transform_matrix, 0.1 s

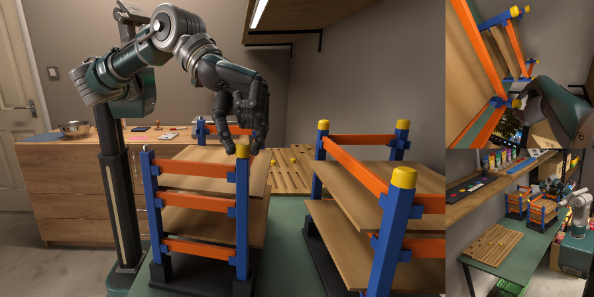R 519 -771 292, 0 -58 -82, 100 0 0, 8, tips 15 30 124, 15 63 125, 7 44 68, -10 41 61, -22 40 55. Base. Camera 510 -1112 400, -6 95 -31, 100 5 -2
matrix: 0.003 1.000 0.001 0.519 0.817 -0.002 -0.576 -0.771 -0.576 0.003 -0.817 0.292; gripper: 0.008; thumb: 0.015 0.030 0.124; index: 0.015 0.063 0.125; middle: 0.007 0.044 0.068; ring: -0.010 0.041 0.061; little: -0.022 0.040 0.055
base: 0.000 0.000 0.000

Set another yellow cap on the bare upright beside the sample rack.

gripper: 0.000; thumb: 0.014 0.035 0.123; index: 0.015 0.059 0.124; little: -0.021 0.040 0.055
